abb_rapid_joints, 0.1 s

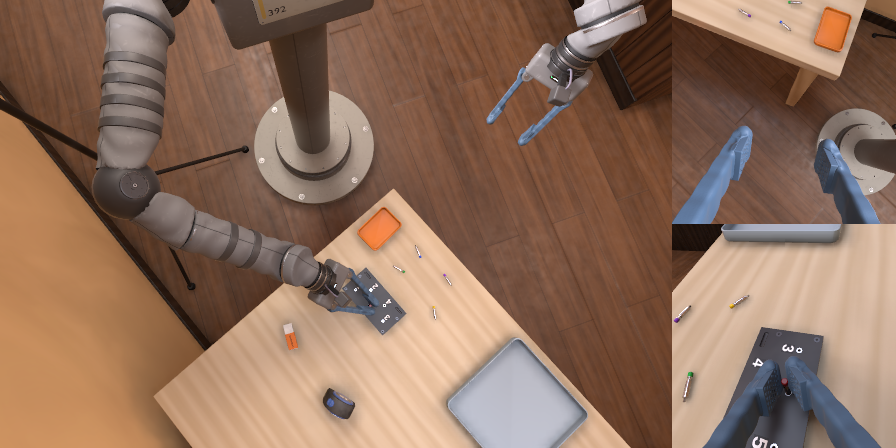R joints 90 26 -129 82 6 -10 -79, 702 -46 41, 57 55 -61, 69 -72 0, 5. L joints 42 78 -27 124 129 -102 18, 441 328 246, 24 -34 -91, -82 -57 0, 60. Camera 637 -111 1053, -14 5 -99, 32 95 0
T_ROB_R: MoveAbsJ [90.1,25.6,-128.9,82.2,6.4,-9.5,-78.8], vmax, fine, tool0;
T_ROB_R: g_MoveTo 4.6;
T_ROB_L: MoveAbsJ [42.3,77.7,-26.8,123.5,128.8,-101.6,18.1], vmax, fine, tool0;
T_ROB_L: g_MoveTo 60.0;

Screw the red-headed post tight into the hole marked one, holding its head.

T_ROB_R: MoveAbsJ [89.9,21.4,-127.1,89.2,27.1,-41.6,-66.0], vmax, fine, tool0;
T_ROB_R: g_MoveTo 0.0;
T_ROB_L: MoveAbsJ [42.3,77.7,-26.8,123.5,128.8,-101.7,18.1], vmax, fine, tool0;
